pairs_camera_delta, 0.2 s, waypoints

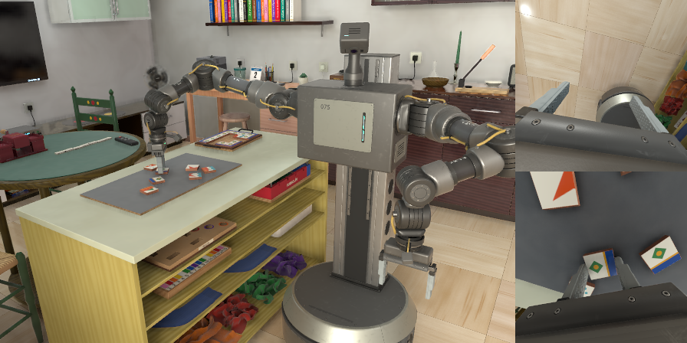R -399 -14 1830, 3 94 34, 7 34 -94, 49. L 385 300 1152, 3 94 35, -83 -17 54, 110. Base. Camera 1375, -3 -94 -34

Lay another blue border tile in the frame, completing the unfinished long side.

R: position x=+10 y=-20 z=+7 rotation rx=+0.4 ry=-0.6 rz=+0.1 grip=-10 | L: position x=+0 y=+0 z=+0
